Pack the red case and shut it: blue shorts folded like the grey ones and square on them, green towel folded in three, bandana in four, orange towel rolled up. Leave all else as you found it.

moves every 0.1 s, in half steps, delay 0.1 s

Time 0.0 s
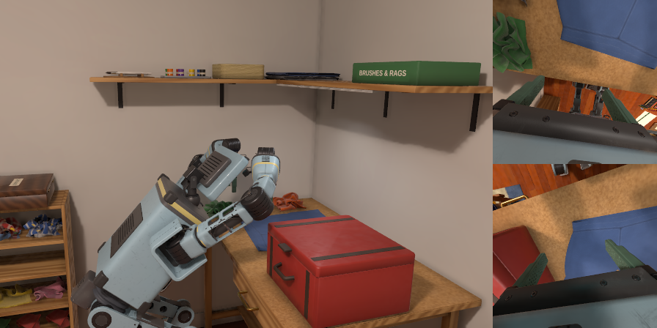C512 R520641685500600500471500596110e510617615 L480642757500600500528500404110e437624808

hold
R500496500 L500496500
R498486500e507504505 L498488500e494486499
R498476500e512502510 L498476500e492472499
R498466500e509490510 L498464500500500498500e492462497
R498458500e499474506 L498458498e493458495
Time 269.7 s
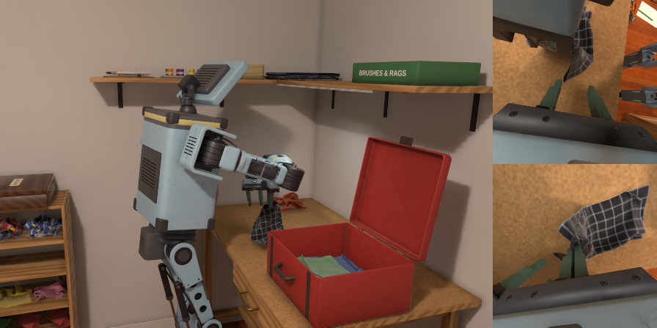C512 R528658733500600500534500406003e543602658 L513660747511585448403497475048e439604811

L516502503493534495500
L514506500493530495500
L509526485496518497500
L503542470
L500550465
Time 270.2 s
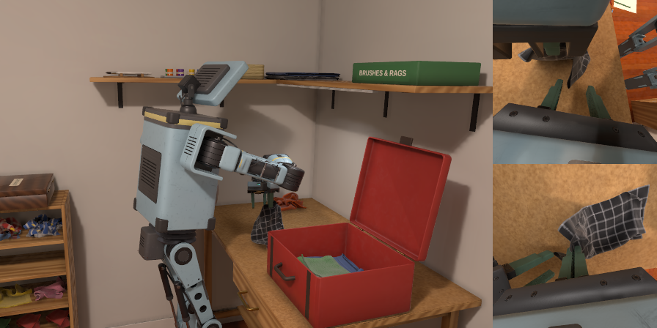C512 R528658733500600500534500406003e543602657 L516665744502582442400500496045e445608805

L501548468
L501528480
hold
hold
hold
L508500501500500500477
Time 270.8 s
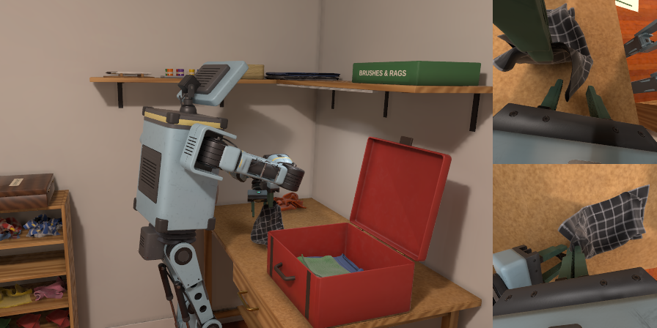C512 R528657733500600500534500406003e543602657 L516672740502582443400500496045e446612802

L514500500500500500460
L510500500500500500462
hold
hold
hold
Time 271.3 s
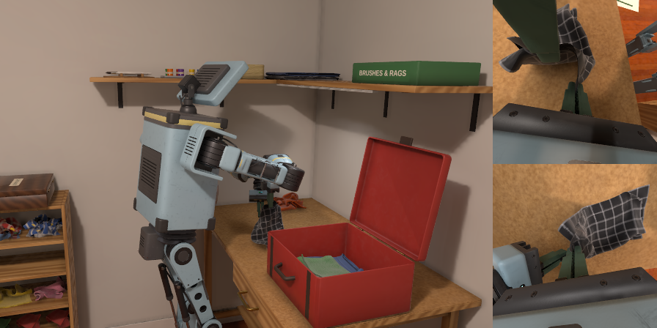C512 R528658733500600500534500406003e543602657 L518672740502582443400500496002e447612801

hold
hold
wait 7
L494496499504486501500
L486494498510472504500e482484521
L482492497510468504500
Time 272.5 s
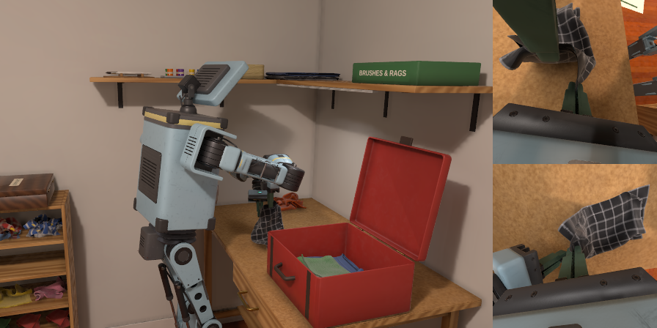C512 R528658733500600500534500406003e543602657 L516671740507584446401499485002e445610804

L482492499510468504500
R500500498 L480492499510468504500
L482490497511468504500
L482492497511468504500
L482492497511468504500
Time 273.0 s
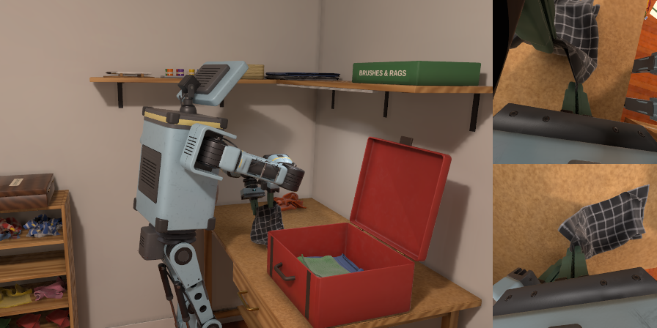C512 R528657733500600500534500406003e543602657 L511669739519589459410499456002e441607808

R502500498 L487494496509468506500
R502500498500498500500 L491494492507468507500
R503500496 L492494488507470509500
R503500496 L492494488507470509500
R505500497 L492494488507470509500e518498491
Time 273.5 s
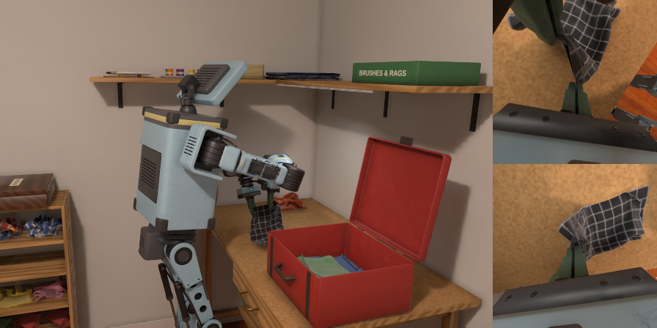C512 R528658732500600500535500406003e543602657 L509667737524593473427498431002e442608807

L492494488507470509500
L492494488507470509500
R502498498 L492494488505470507500
R505498497500498500500 L492494488505470507500
R505500497 L490494488507470509500
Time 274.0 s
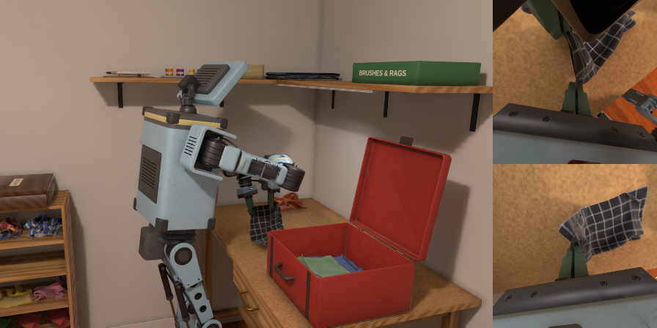C512 R528657732500600500536501407003e544602656 L507665734523596485451498413002e448609803

R505500497 L490494488507470509500
R505500497 L490494488507472509500
R507500497 L494496485504470511500
R507500495500498498500 L499496484500468510500
R507500493 L499496482500470510500
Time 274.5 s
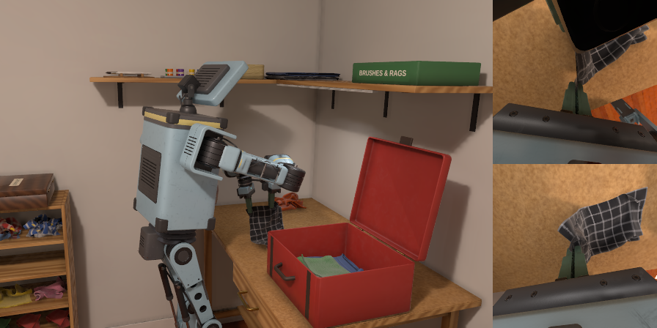C512 R529658731500600501537501407003e544602655 L506663730518598495478499402002e454611797

R507500493 L499496480500470510500
R507500493500498500500 L499498480500468510500
R507500495 L499498480498468512500e520504475
R509500495 L501496480498470512500
R509500493 L501494480498470510500
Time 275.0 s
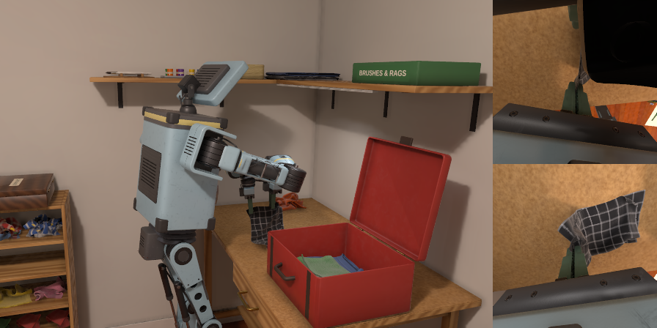C512 R530658729499600501538501407003e544602653 L506662725509600499508498400002e459613790

R507502493500498498500 L499496480500468510500
R507500495 L500496478500468510500
R509500495 L500496478498470510500
R509500495500498498500 L499496482498472510500
L496498487499482508500
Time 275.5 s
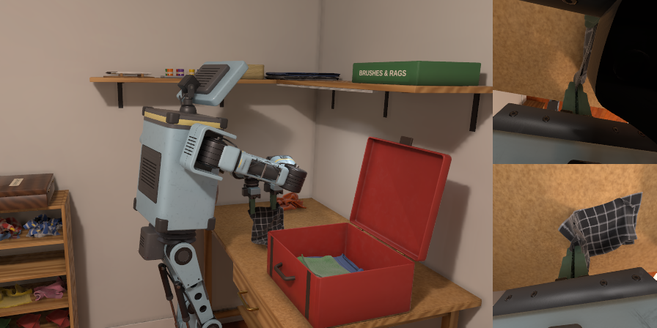C512 R531658728499600500540501408003e545602651 L507661720502600500537500407002e463615783

hold
hold
hold
R506500503 L496502499
R504500511500500498500 L493502505498500502500 B500498497
R501500520500498498500 L490502512498498502500 B499496493
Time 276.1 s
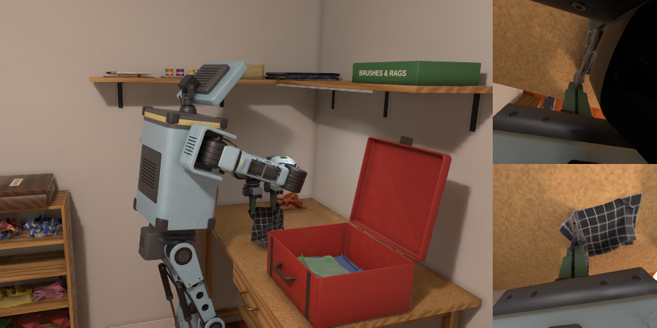C512 R531658728499600500540501408003e545602652 L507661720501600500540500408002e464616782

R496498526500496498500 L487500518500496502500 B498494490
R492498533500496498500 L483500526500496502500 B498492487
R491498541500494498500 L482500532500494502500 B497490485
R490498547500492498500 L481502537500494502500 B497489483
R487498553500492498500 L479502541500494502500 B497488481
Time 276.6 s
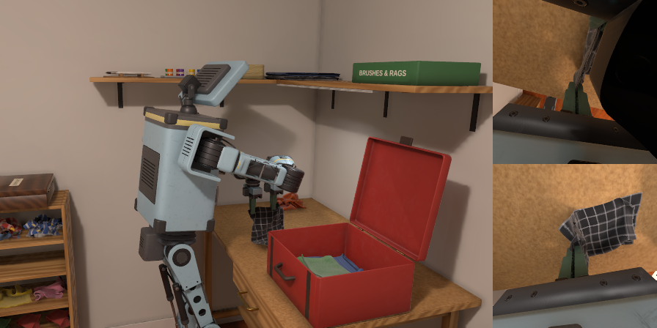C512 R531658728499600500540500408003e541602651 L507661720501600500540500408002e465616783

R484500556503492496500 L476502545498492502500 B497487479
R484500556503492496500 L476502545498492502500 B496487478
R484498558500492498500 L476500547500492502500e467492541 B496486478
R484498556500492498500 L476500545500492502500e469490539 B497487479
R485498554503492496500 L478502543500494502500 B497487480
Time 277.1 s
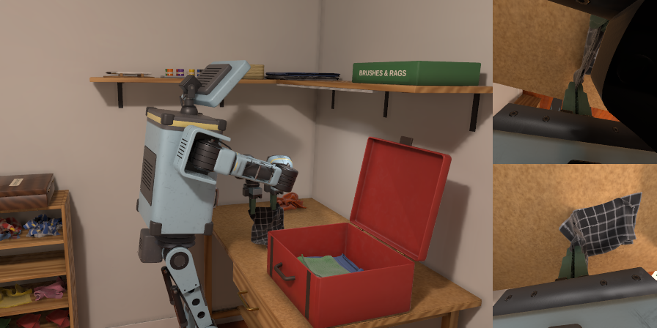C512 R531658727499600500540500408003e535600651 L507660719501600500540500408002e466615784

R487500553503492496500 L478502543498494502500 B497488481
R488498547500494498500 L479500537498494502500 B497489483
R489498541500494498500 L482500532500494502500 B497491485
R494500534 L485502526500496502500 B498493488
R498500526500496498500 L488502520500498502500 B499494490
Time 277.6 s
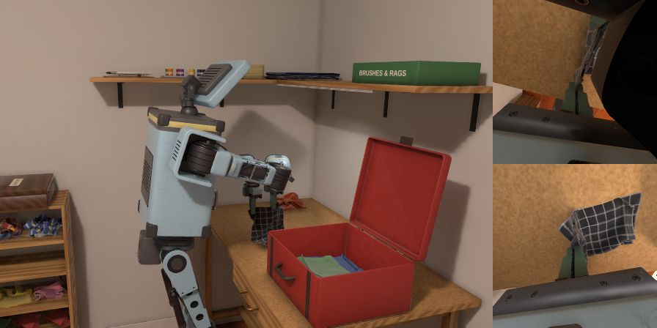C512 R531658727499600500540501408003e528599651 L507660719501600500540500408002e466614784

R501500516 L492502513500498502500 B499496494
R503500509
L494500501
hold
hold
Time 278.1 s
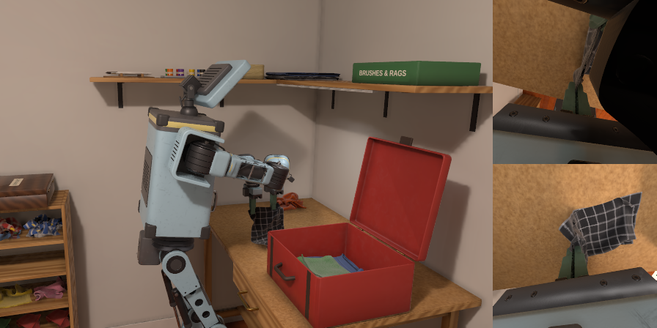C512 R531658728499600500540500408003e527599651 L507660720501600500540500408002e466613784

L496502497
hold
hold
R504504487502500500500 L507502485502502502500
R511506471506502501500 L513504470506502503500
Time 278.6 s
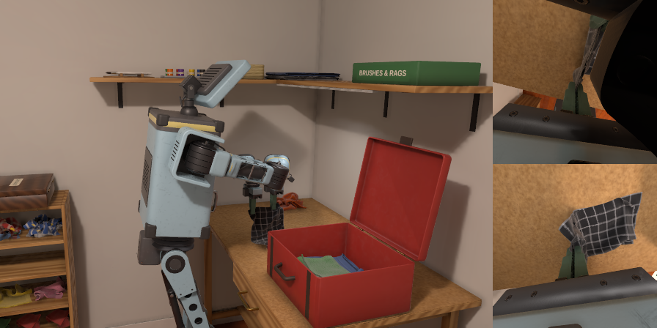C512 R531659727498600500540501408003e528599650 L508661719500600501540501408002e468614783

R516508464508502501500 L517504462508502503500
R516508464508502501500 L517504462508502503500
R514508466508502501500 L514504464506504503500
R512510467508502501500 L514506464506504503500e539490462
R515514462510502504500 L517512462510502504500e546480459
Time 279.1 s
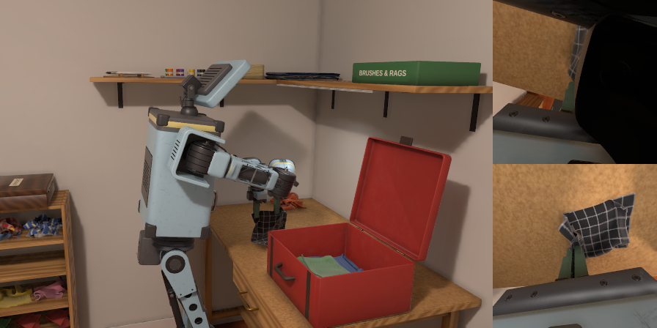C512 R535661717497600508538508408003e533603636 L512662708497600508537508408002e478614772

R520518457511504504500 L519516461511502504500e543486449
R522520457513504504500 L520520457511504504500e542486444
R520522457513502506500 L518520456513504504500e543480440
R520522457511502506500 L517520458513502504500e537488437
R520522457511504504500 L519520459511502504500
